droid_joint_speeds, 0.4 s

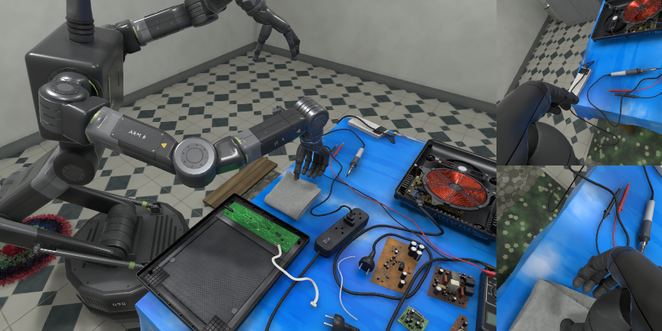R joints 84 25 -56 57 67 -85 -21, 660 -211 49, -25 -24 -94, 67 66 -35, 41, tips 15 19 124, 21 75 126, 4 76 125, -12 76 122, -27 79 109. L joints 117 11 -71 78 65 -99 61, 600 -3 327, 0 0 -100, -100 0 0, 96, tips 15 12 123, 21 -106 124, 4 -106 125, -13 -107 122, -28 -104 102. Torso joints 146. Camera 428 -914 667, 8 77 -63, 99 -10 0

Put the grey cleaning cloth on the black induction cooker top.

[0.00, -0.01, 0.00, -0.01, 0.00, 0.00, 0.00, 0.59, -0.001, -0.023, 0.005, 0.000, 0.009, 0.001, 0.000, 0.001, 0.002, 0.000, 0.000, 0.000, 0.000, 0.000, 0.000, 0.00, 0.00, 0.00, 0.00, 0.00, 0.00, 0.00, 0.00, 0.000, 0.000, 0.000, 0.000, 0.000, 0.000, 0.000, 0.000, 0.000, 0.000, 0.000, 0.000, 0.000, 0.000, 0.000, 0.000]
